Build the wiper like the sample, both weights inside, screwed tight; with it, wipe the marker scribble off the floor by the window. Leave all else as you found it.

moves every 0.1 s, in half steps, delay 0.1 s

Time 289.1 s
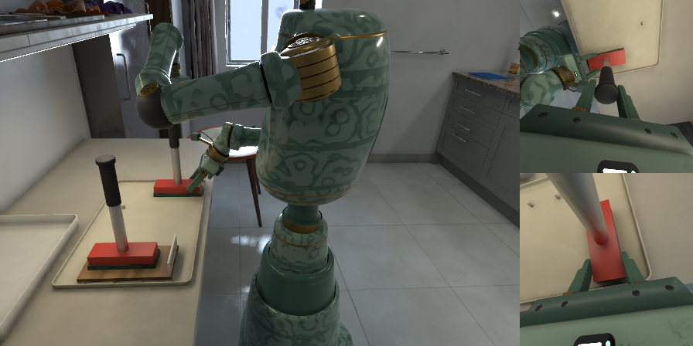C527 R446636491437578497495500600050e526608547 L437583490500600500407500538037e448552423

L502502499500492500511
L501502497500456500500
L499500498500414500500
L500500500500396500500
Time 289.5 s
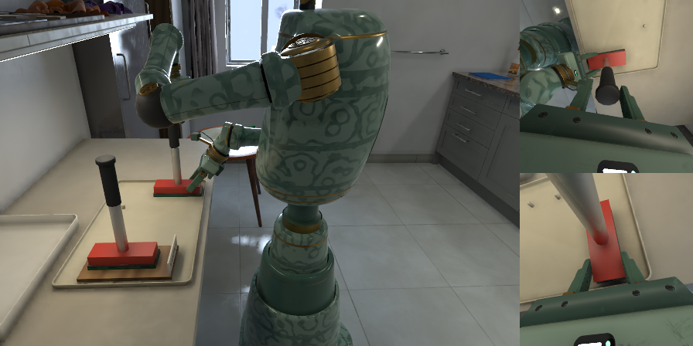C527 R446636491437578497495500600050e526608547 L438584490500600499403500525048e448551423

L500500500500392500500
L500498500500392500500
L500498500501394502500e494466491
L500498500501394502500
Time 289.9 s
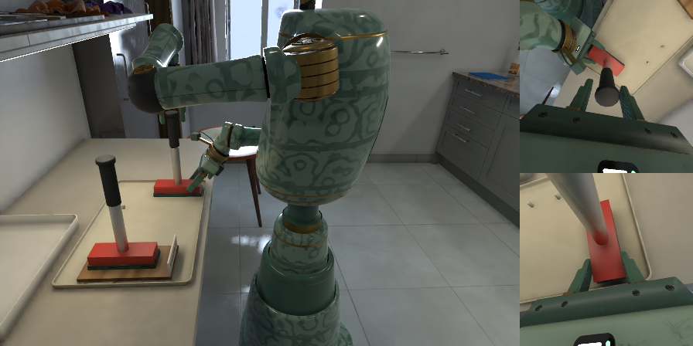C527 R446636491437578497495500600050e526608547 L438584490500600499415500448048e446542420

L500500500502394499500
L500500500502392499500
L500500500500392500500
L500498500500394500500
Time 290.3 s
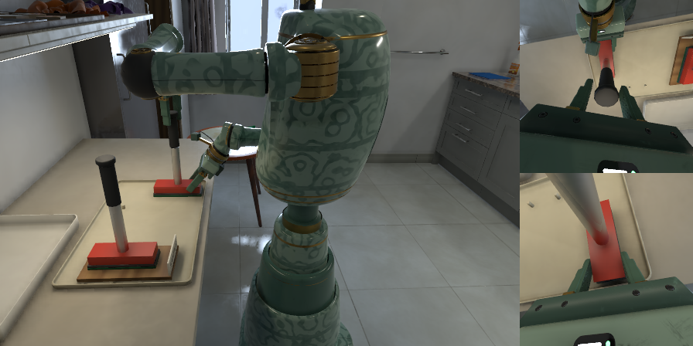C527 R446636491437578497496500600050e526608547 L437584490500600500479500402048e445534419

L502498499500394500500
L502500499500392500500
L500500500500392500500
L500498500500394500500e503470503
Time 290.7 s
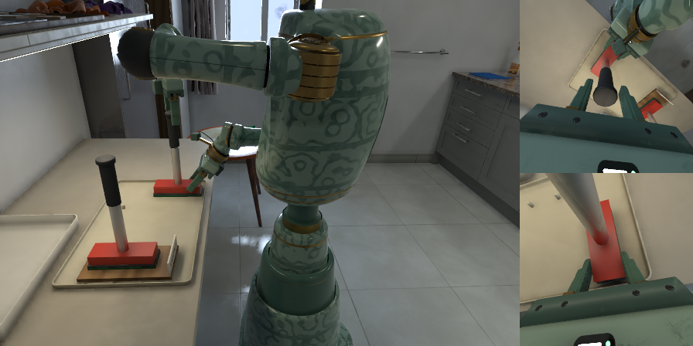C527 R446636491437578497496500600050e526608547 L438584490500600500556500417048e445525419

L500498500502394499500
L500500500502394499500
L500500500500394500500
L500498500500392500500
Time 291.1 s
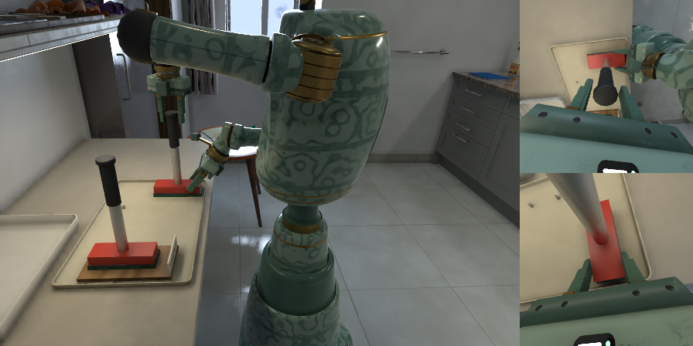C527 R446636491437578497496500600050e526609547 L438584490500600500599500483048e446517419

L500498500500392500500
L500500500500394500500
L500500500500394500500
L500498500500392500500
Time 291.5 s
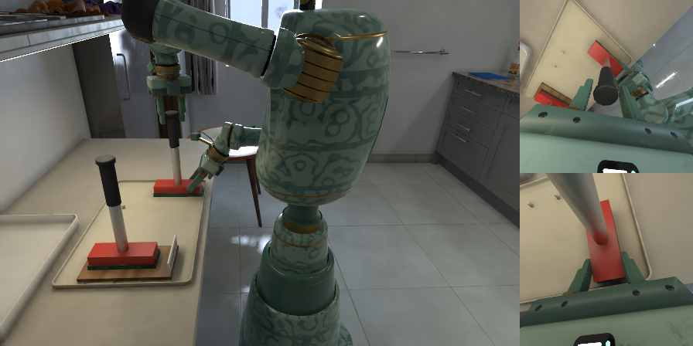C527 R446636491437578497496500600050e526609547 L438584490500600500580500560048e448508422

L500498500500392500500
L500498500500394500500e521456522
L500500500500410500460
L500500500500484500460
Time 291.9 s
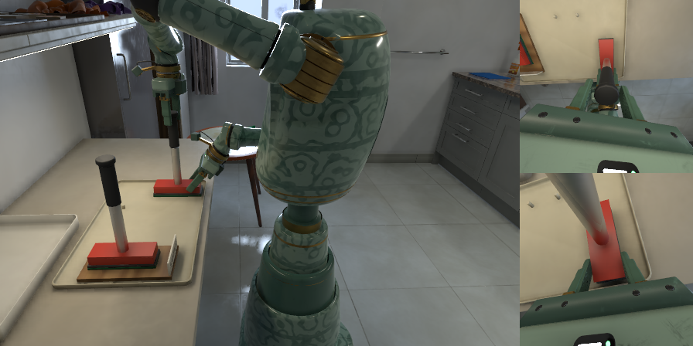C527 R446636491437578497496500600050e526609547 L438583490500600499512501599048e452499426

L500500500502566499462
L500500500502604499500
L500500500500612500500
L501500502500612500500
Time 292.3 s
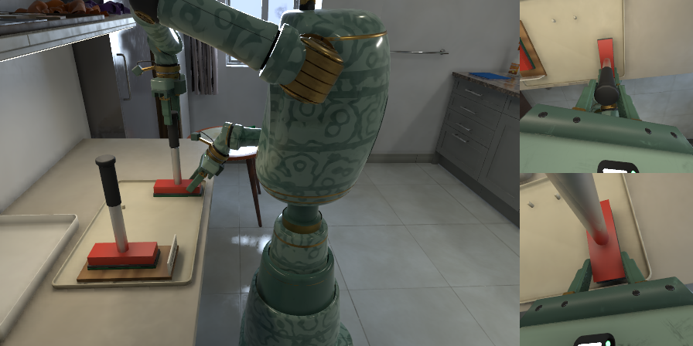C527 R446636491437578497496500600050e526609547 L437584490500600499537501593037e451502424

L501500502502610499500
L503500501501610497500
L503498501499612498500
L503498501499610498500
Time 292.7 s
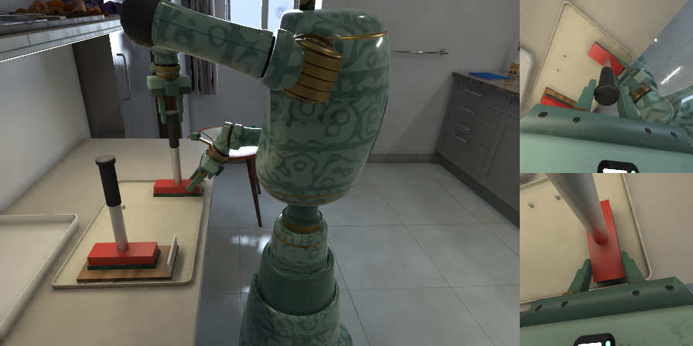C527 R446636491437578497496500600050e526609547 L437584490500600499594501534037e447512421

L503498501501610497500
L504498500501612497500
L504498500499612498500
L504498500499610498500
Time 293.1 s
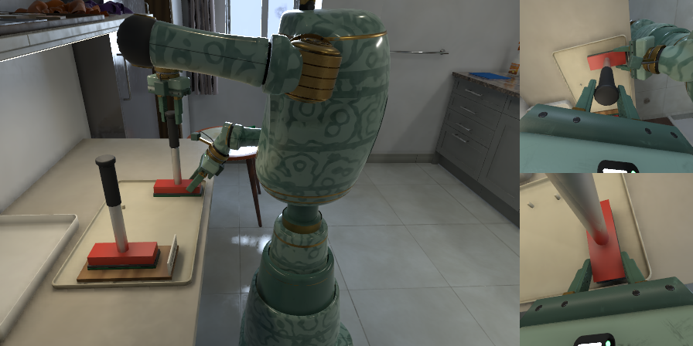C527 R446636491437578497496500600050e526609547 L437584490499600500588500453037e445521419

L504498500499610498500
L504498500499610498500
L504498500499612498500
L504498500499612498500
